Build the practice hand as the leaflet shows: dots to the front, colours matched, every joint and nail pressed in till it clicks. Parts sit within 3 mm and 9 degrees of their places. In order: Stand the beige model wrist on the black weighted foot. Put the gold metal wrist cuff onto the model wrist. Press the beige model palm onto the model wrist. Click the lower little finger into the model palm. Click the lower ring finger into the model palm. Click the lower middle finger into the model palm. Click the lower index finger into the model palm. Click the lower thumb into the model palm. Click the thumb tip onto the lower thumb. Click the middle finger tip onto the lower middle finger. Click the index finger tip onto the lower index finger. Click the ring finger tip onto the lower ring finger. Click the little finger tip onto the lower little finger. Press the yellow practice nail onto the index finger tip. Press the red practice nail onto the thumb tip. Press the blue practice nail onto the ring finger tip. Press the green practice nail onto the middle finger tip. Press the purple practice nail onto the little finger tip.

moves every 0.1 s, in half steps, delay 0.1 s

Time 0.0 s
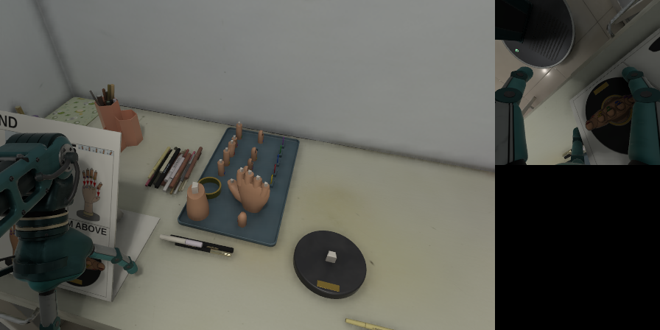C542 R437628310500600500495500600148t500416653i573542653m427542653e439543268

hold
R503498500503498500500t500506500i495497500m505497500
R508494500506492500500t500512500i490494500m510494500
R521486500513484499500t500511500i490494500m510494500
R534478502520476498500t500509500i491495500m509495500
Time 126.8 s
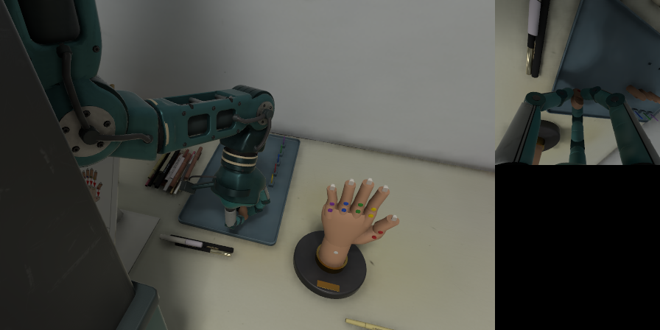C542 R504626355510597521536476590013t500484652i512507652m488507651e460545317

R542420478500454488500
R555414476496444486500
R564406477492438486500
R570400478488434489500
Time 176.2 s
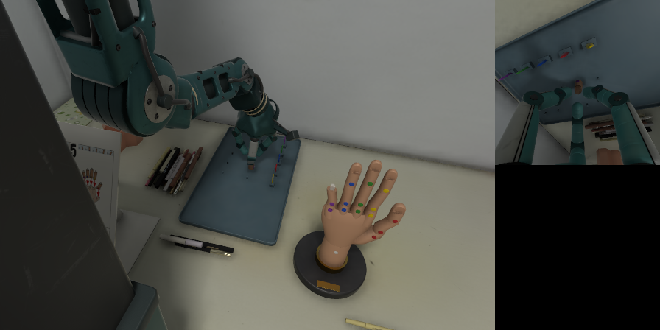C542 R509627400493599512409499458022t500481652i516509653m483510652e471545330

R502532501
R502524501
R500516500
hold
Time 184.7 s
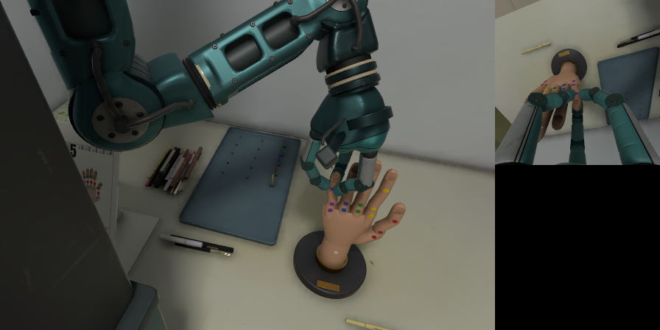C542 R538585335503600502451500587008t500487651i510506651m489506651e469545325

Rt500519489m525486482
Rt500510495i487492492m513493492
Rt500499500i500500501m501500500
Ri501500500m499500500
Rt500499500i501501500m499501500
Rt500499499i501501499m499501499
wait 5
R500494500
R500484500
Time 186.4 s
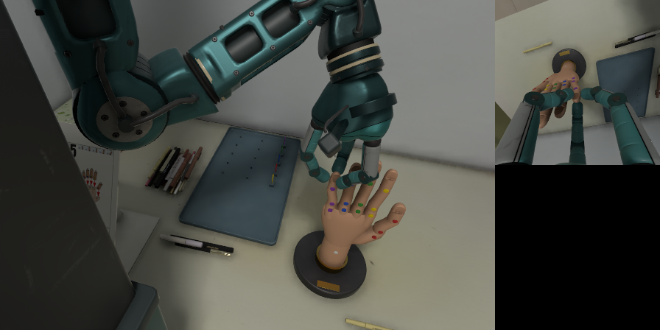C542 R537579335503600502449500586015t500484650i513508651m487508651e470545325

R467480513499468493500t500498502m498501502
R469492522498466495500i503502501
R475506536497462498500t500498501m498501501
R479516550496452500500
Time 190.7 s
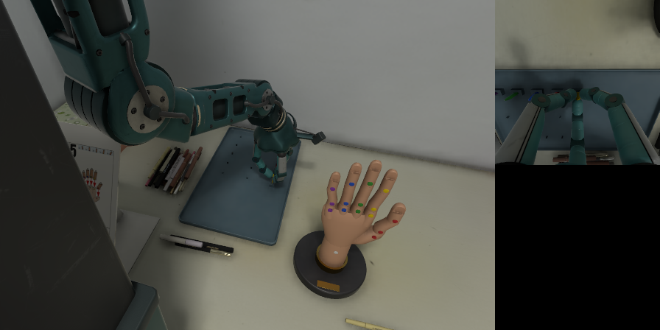C542 R523629386507600498429504430006t500490652i510506652m490506653e470545327

Rt500505500i496497500m505497500
Rt500501500i499500500m501499500
Rt500503498i495497497m505497497
Rt500506496i491495494m509495494
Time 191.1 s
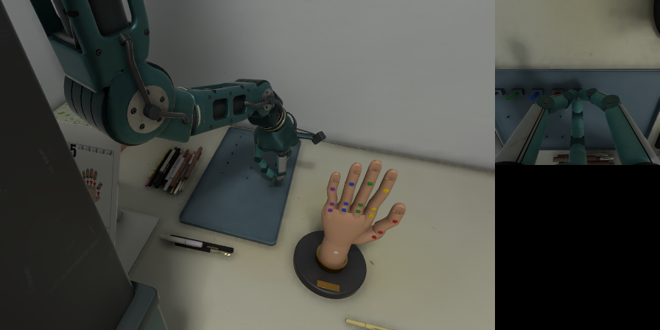C542 R523629386507600499429504430001t500493653i509505653m492504654e470545327

Rm509495494
hold
R500498500
R500494500
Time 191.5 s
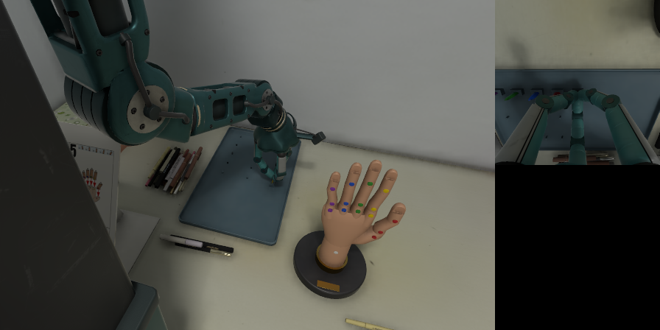C542 R523630386506600498429504430000t500494652i508504652m493504653e470545327

R500490500i493496496
R500486500
R500486500
R500490500
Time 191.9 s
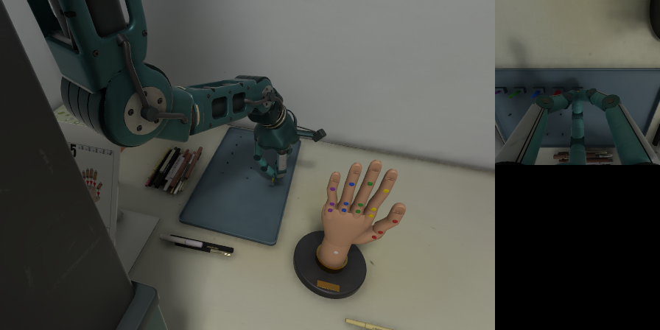C542 R523627386507600498429504430000t500494652i508504652m493504653e469545326

R500494500
hold
hold
hold
R500488500t500510494i486492491m515491490
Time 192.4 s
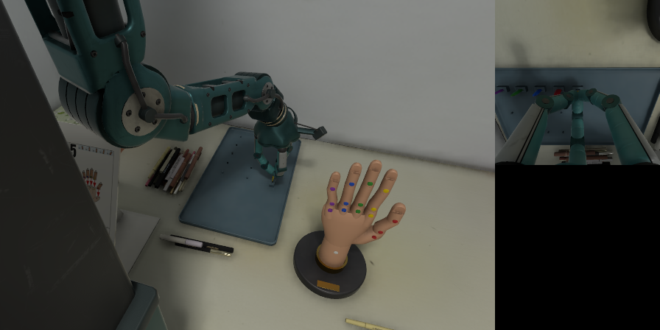C542 R523626386506600498429504430000t500494652i508504652m493504653e469545326

R501474498501502498500t500517489i478487483m523486482
R504454493501508498500t500520487i475485480m527485478
R508438486498514499500m527484477
R518424473500526500500
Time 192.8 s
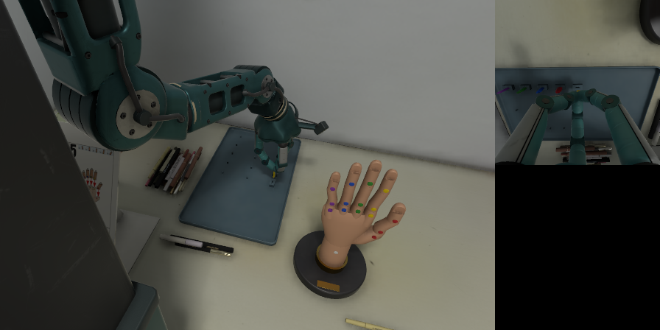C542 R523621385507600499427504432000t500496651i506504651m493504652e467545324

R527420460500536500500t500517489
R538416446500546500500
R547412437502554501500
R549412429502560501500
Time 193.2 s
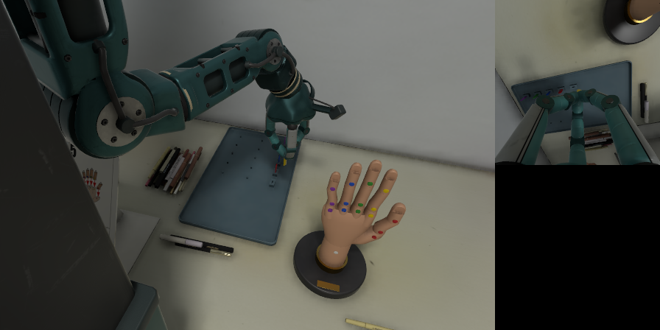C542 R528604378507600498413505451000t500496651i506504651m493504652e465545321

R553416427500560500500
R554420425499562502500
R553422422499562502500
R553422419498564499500
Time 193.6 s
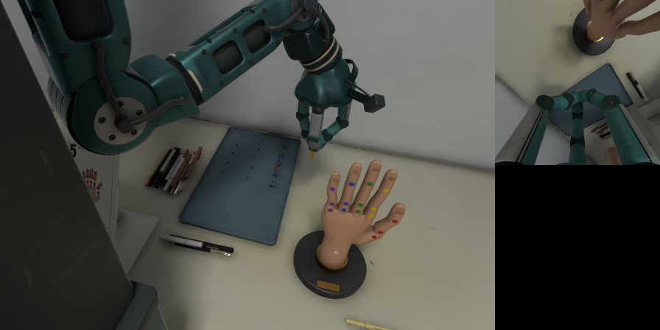C542 R538587363505600497400505492000t500496651i506504651m493504652e467545324

R554424418498564499500
R551428418497564501500
R547430417497562501500
R537440422497556501500
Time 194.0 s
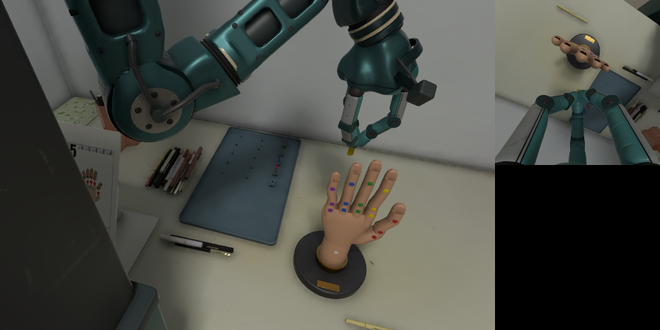C542 R549571346503600496407505536000t500496651i506504651m493504652e478545329

R526452430496548502500i475487481m528484476
R515468444498536503500i476488481
R508482458498526503500i475488481
R503498474497516501500i475488481
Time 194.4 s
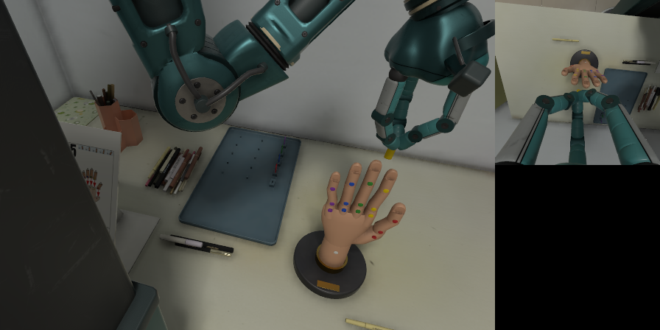C542 R554561332500600495425504565000t500496651i506504651m493504652e489542331

R501508487i475488481
R500510496497502501500i475488481
R501506498i475488481
Ri475488481
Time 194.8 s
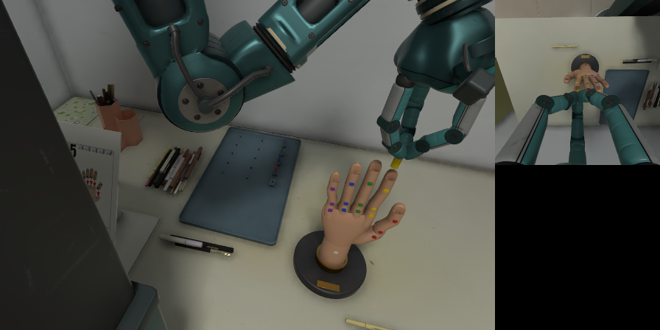C542 R555562328499600493430504571000t500496651i506504651m494504652e490542330

R500502500i475488481
Ri475488481
Ri475488481
Rt499516490i475488481
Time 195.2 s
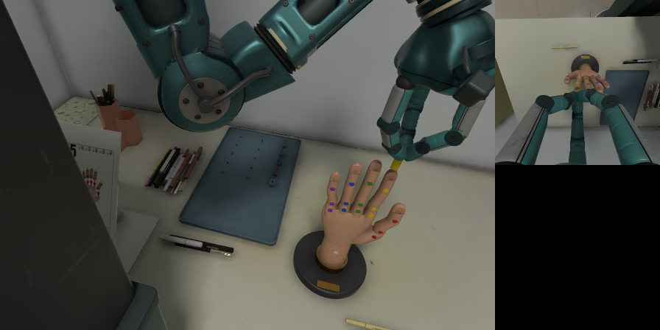C542 R555562328499600493430504571000t500496651i506504651m493504652e490542330

Rt499516490i475488481
R500500500501500498500i475488481
R500500500502494497500i475489481
R500502500503488495500i475489481
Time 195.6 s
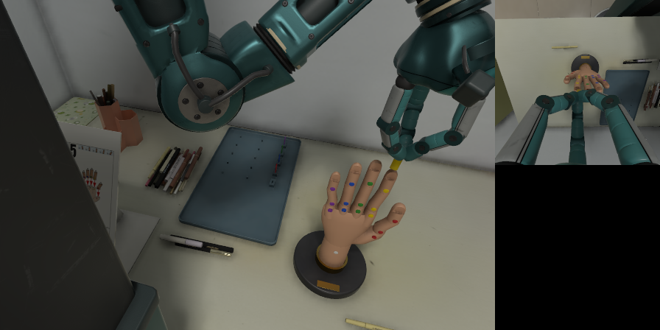C542 R555562328499600493430504571000t500496651i506504651m494504652e490542330

R500502500504484493500t499517490i475489481
R500502500504484493500i475489481m529484475
R500502500504486493500i475489481m528484475
R500502500503486495500t499517489i475489481
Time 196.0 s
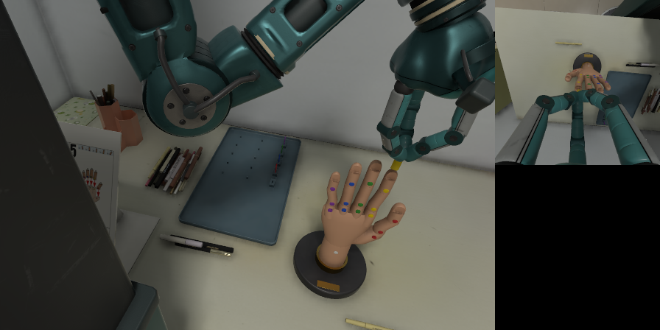C542 R555562328504600496423506564000t500496651i506504651m494504652e486543329

R500502500503484495500t499516489i475489481m529484475
R502504501503486495500t499516489i475489481m528484475
R500506500503492495500t499517489i475489481
R500508500501496498500t499516490i475489482m528484476
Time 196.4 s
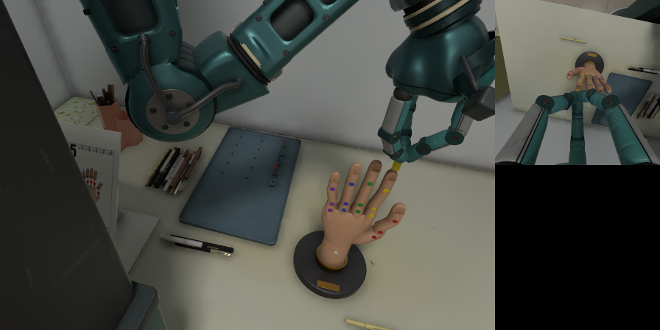C542 R555563328508600499417507556000t500496651i506504651m494504652e483544327

R499510502t499516490i475489481m529484475
R499512502500500500500t499516490i474489481m529484475
R502510501t499516490i475489481m528484475
R502508501t499516490i475489481m529484475
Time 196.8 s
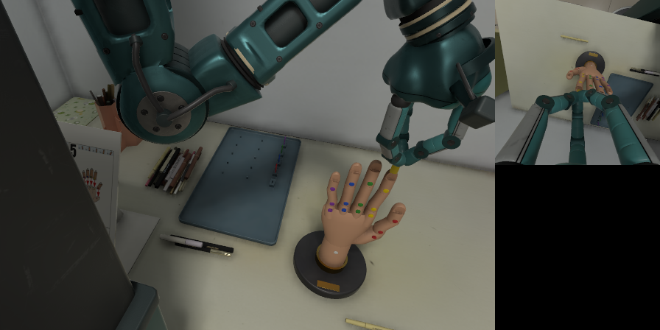C542 R555565328509600499416508554000t500496651i506504651m494504652e481544327

Rt499516490i474489481m529484475
R499506502t499516490i474489481m528484475
R499508502t499516490i475490481
R500512500t499516490i474490481m529484475
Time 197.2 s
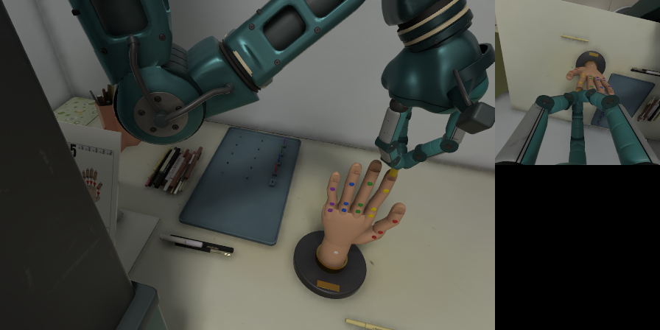C542 R555566328509600499416508554000t500496651i506504651m494504652e480545327

R500512500t499516490i474490481m529484475
R500512500t499516490i475490482m528485476
R500510500t499516490i474490481m529484475
R500510500t499516490i474490482m529484475
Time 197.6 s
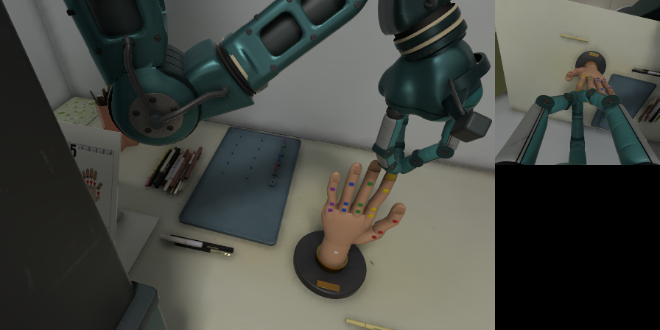C542 R556569329509600499416508554000t500496651i506504651m494504652e479545327

R497512501t499516490i474490481m529484475
R497516501t499517489i474490481m528485475
R499520502t499517489i474490481
R500524500t499517489i474490481m528485476
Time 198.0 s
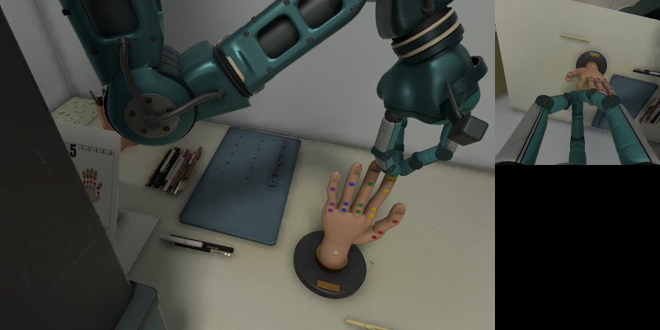C542 R556570328510599499416509554000t500495651i507504651m494503651e478545327

Rt499517490i474490482
R497522501t500519488i475486481m525485480
hold
hold
R500512500t500513492i483490488m517490488
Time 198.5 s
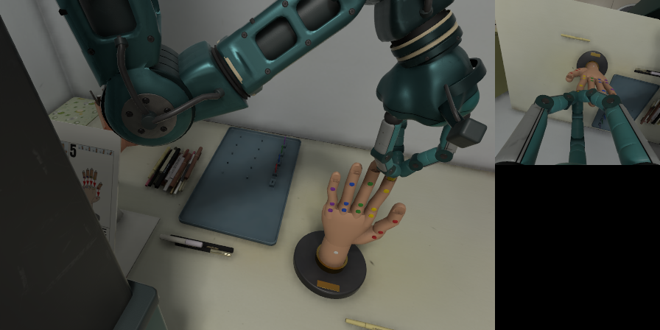C542 R556570328511599500417509554000t500495651i507504651m494503651e478545326

R500504500t500503499i496497498m505497498
R502502501t500499500i501500500m500500499
R499502502t500498500i501501500m500500499
R498492503499498502500t500498500i502501500m499500499
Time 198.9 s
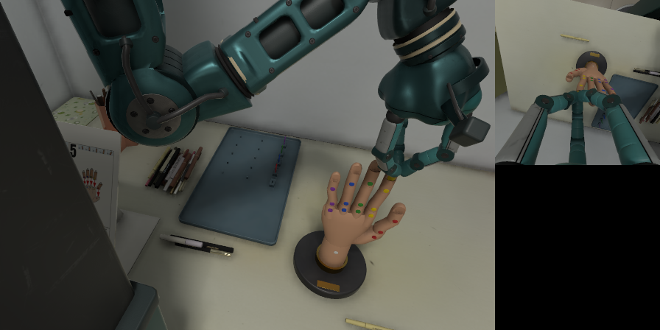C542 R556570328509600499416508554000t500494651i507504651m493504652e479545327

R495478509499496502500t500497500i502501500m499501500
R491468520500488500500t500494500i504503500m496502500
R483468534499482502500t500494501i504502501
R476484546497474501500t500495501m496502501
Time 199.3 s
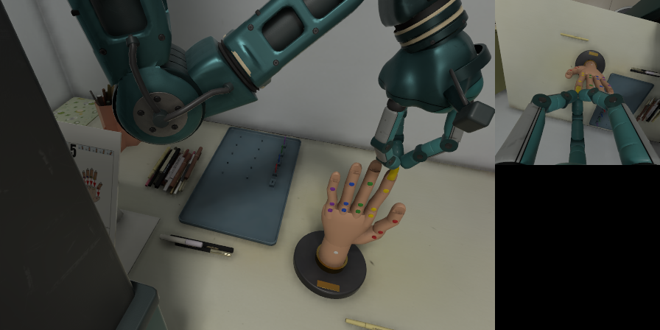C542 R555566330509600499414508551005t500490651i510506651m491505651e480545327

R472506558496468502500t500497501
R464530576498458503500
R458546591498450503500
R454560601498446503500
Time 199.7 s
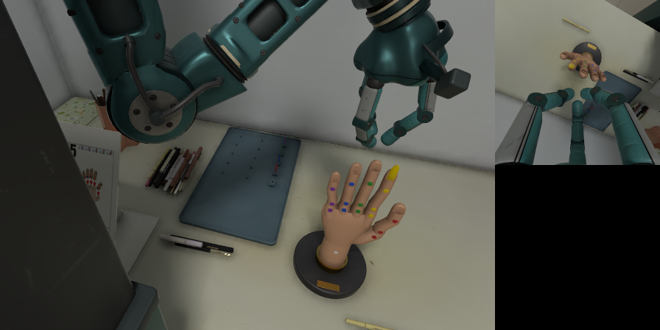C542 R549566342507600499405507530013t500485652i513507652m487507652e476545328

R455568603498444503500
R456574602500444504500
R455578599500446504500
R459582596500446504500
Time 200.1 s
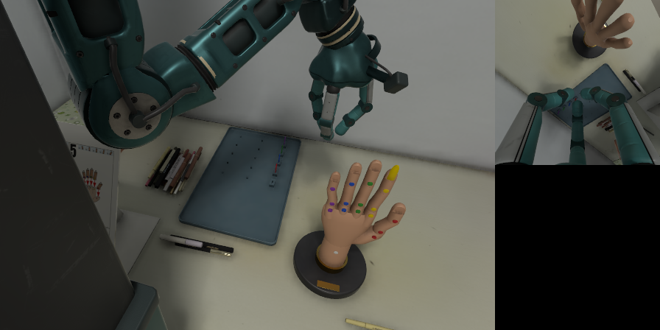C542 R540580363505600499401505491013t500485652i513507652m487507652e469545325

R461586593500448504500
R463590589502450504500
R465594586502452504500
R470596573502458504500
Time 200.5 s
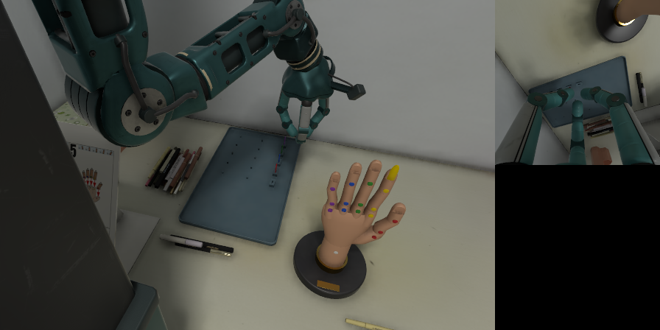C542 R531597382503600498411502455013t500485652i513507652m487507652e470545327

R476592558503466502500
R485582538503478502500
R493568521503486502500
R500550509
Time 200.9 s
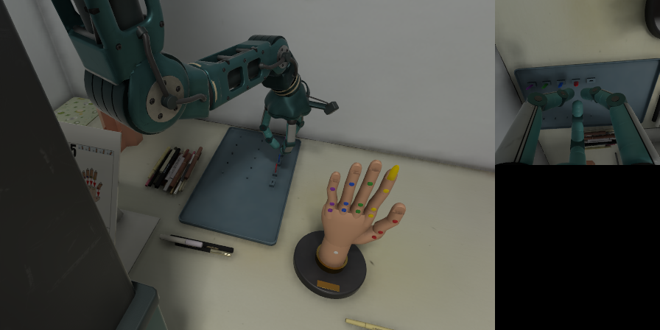C542 R526616395501600499425500434013t500485652i513507652m487507652e473545332

R501530503
R500516500
R501508498
R502504501500498500500
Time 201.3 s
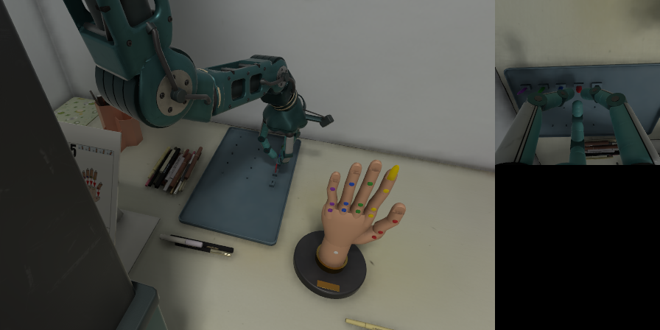C542 R526623396500600500426500432013t500485652i513507652m487507652e475545334

R500502500
hold
hold
hold
R500504500t500498500i502501500m498501500
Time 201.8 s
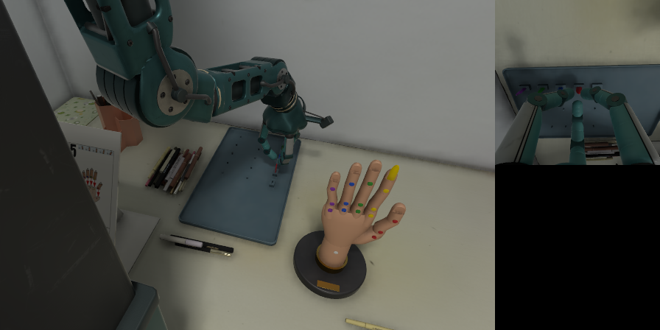C542 R526624396500600500427500432013t500485652i513507652m487507652e475545334

R498510499500498500500
R497520498500496500500t500498500
R497524498500496500500
R498522499
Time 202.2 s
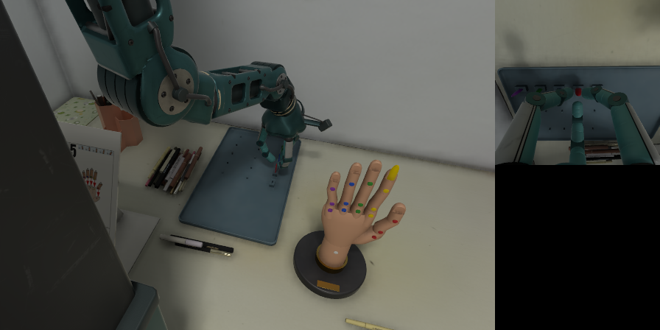C542 R525627396500600500428500430017t500483652i514508652m486508652e475545334

R498514499500498500500
R498508499
hold
hold
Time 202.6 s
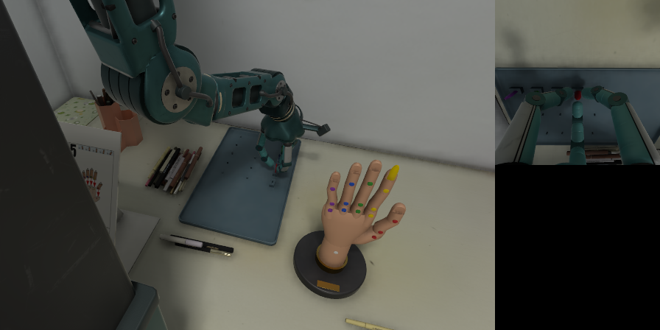C542 R525630396500600500429500430018t500483652i515508652m485508652e476544335

hold
Rt500505500i497498500m504498500
hold
Rt500505500i497498500m504498500
Rt500505500i496498500m504497500
Rt500505500m504498500
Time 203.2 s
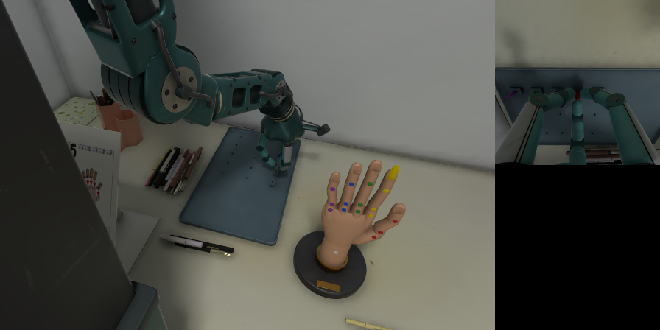C542 R525630396500600500429500430010t500488652i512507652m489507652e476544335

Rt500505500i496498500m504497500
Rt500505500i496498500m505497500
Rt500500499i496498500m501500500
Rt500502499i498499499m503498498
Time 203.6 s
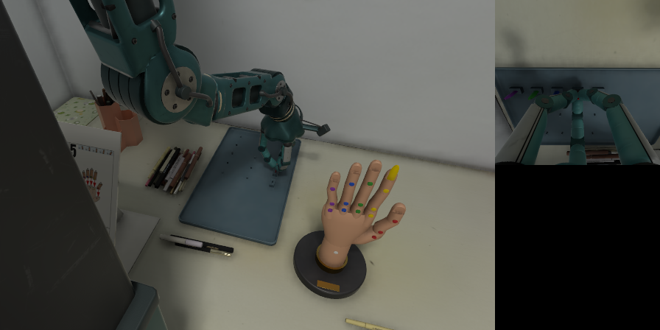C542 R525630396500600500429500430002t500492653i509505653m492505653e476544335

Rt500506497i494497496m507496495
Rt500508496i492496495m510494494
hold
hold
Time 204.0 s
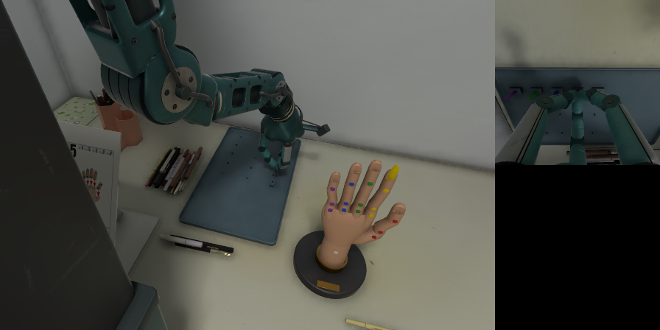C542 R525630396500600500429500430000t500493652i508504652m493504653e476544335

Rt500506497
R500498500
R500494500
R500490500
R500486500
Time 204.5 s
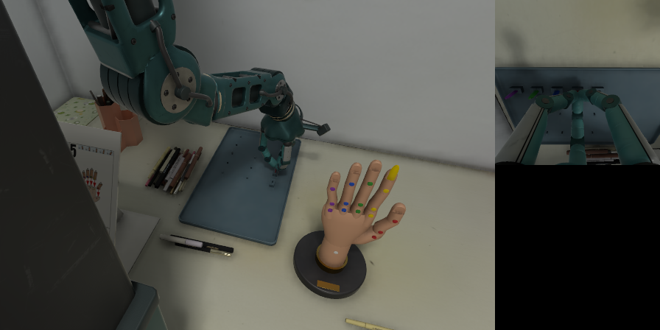C542 R525629395500600500429500430000t500493652i508504652m493504653e476544335

R502486501
R500490500
R500494500
hold
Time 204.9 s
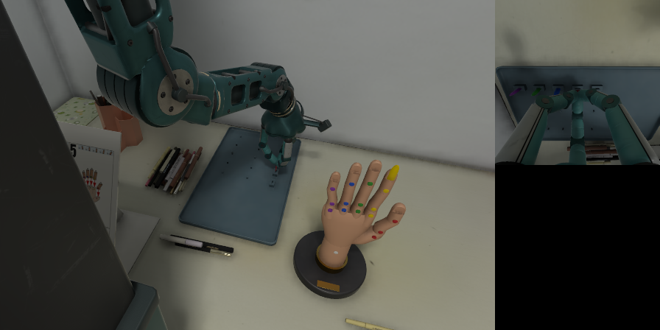C542 R525627395500600500429500430000t500493652i508504652m493504653e475545334

hold
hold
R501486498t500511494i486492491m515491490
R504470498501502498500t500518489i478487483m524486482
R506450490501508498500t500521487i475486480m527484478
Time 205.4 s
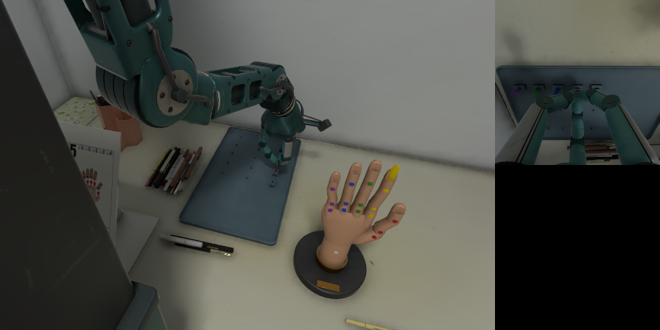C542 R525625395500600500429500430000t500494652i507504652m493504653e475545334

R511434481500516500500t500520487
R524418465500524500500m527484477
R536414449498534499500m527484477
R547412433497542501500m527484477
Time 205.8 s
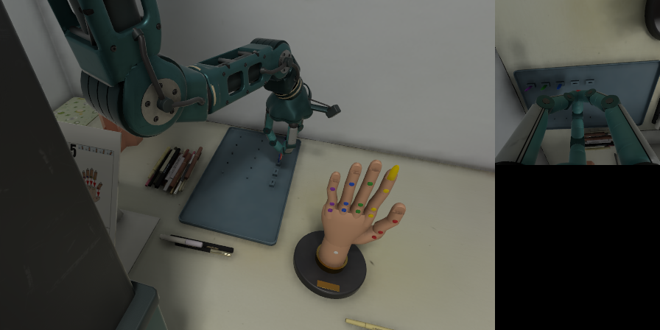C542 R528612391501600501422501437000t500495651i506503651m493504652e472545330

R553414422499548502500
R557416415499550502500
R558420414497552501500
R562424411497554501500
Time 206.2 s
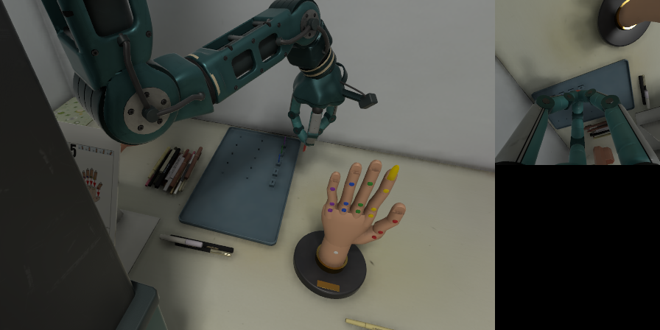C542 R538594376500600501406501465000t500495651i506503651m493504652e471545327

R563428409497556501500
R563432405497558501500
R562434402497558501500
R561440397497562501500
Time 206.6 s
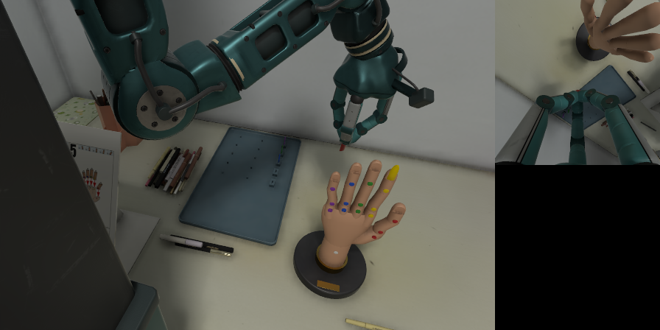C542 R551579357500600500400500504000t500495651i506503651m493504652e478545330

R557448396498562499500
R547464405498558499500
R533480418497552501500
R517498438497542501500
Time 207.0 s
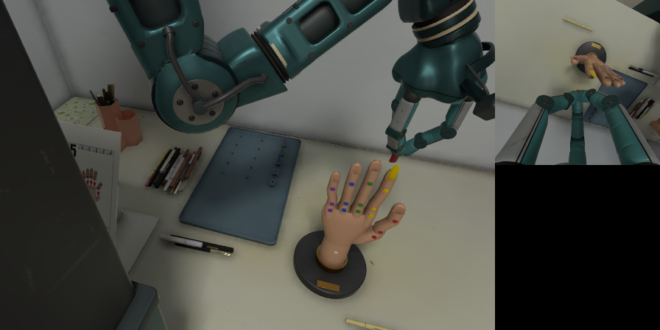C542 R562569337500600501411500546000t500495651i506504651m493504652e490542330

R506514457498532499500
R497532473498524499500t499519488i476487481m527483478
R491544483498520499500t499519488i476488481
R492540491498512499500t499519488i476488481
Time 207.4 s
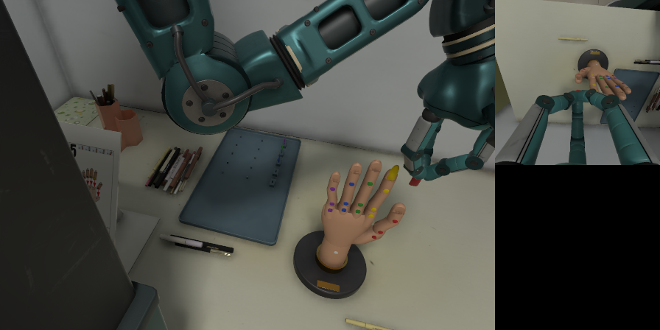C542 R564571327500600500425500566000t500495651i506504651m493504652e492542328

R497528498498506499500t499519488i476488481
R500516500t499519488i476488481m527483477
R500508500t499519488i476488481m527483477
R500504500t499519488i476488481m527483477
